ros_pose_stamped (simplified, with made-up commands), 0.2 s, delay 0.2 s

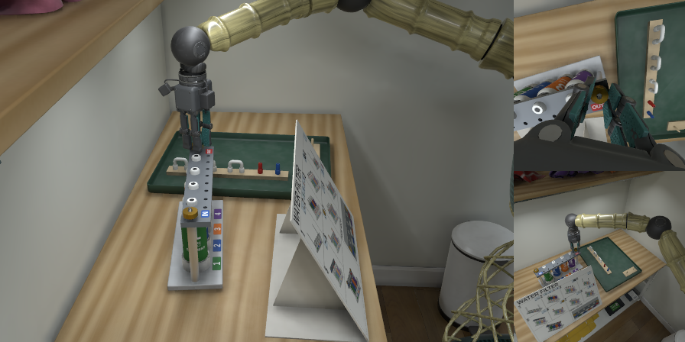R 933 -140 998, 0 0 -100, -52 -86 0, 26. Base. Camera 815 1047 1557, -2 -88 -48, -100 2 0
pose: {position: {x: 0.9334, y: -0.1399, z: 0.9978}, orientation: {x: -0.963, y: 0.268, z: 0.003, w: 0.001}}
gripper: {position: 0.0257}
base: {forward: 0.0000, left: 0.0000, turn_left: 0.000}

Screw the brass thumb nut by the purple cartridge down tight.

pose: {position: {x: 0.9327, y: -0.1395, z: 0.9974}, orientation: {x: -0.876, y: 0.483, z: 0.007, w: -0.001}}
gripper: {position: 0.0000}
base: {forward: -0.0002, left: 0.0001, turn_left: 0.000}
